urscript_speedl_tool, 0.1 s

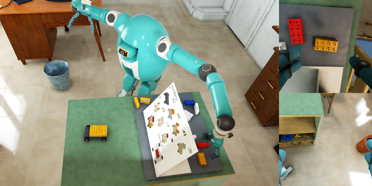R -318 771 1209, -18 77 -61, -97 -25 -3, 126, tips 0 -75 146, 12 74 147, -12 74 147. L 437 980 496, 0 100 -3, 15 -3 -99, 77, tips 0 48 146, 12 -46 147, -12 -46 147. Base. Camera 1964, 6 75 66, 100 -8 0

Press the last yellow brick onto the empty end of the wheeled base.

speedl(in_tool([0.000, 0.000, 0.000, 0.00, 0.00, 0.00]), a=5) # right
rq_move(0) # right
set_thumb([0.000, 0.000, 0.000]) # right
set_index([0.000, 0.000, 0.000]) # right
set_middle([0.000, 0.000, 0.000]) # right
speedl(in_tool([-0.019, 0.017, 0.109, 0.11, -0.03, 0.30]), a=5) # left
rq_move(97) # left
set_thumb([0.000, 0.000, 0.000]) # left
set_index([0.000, 0.000, 0.000]) # left
set_middle([0.000, 0.000, 0.000]) # left
set_base([0.000, 0.000, 0.00])
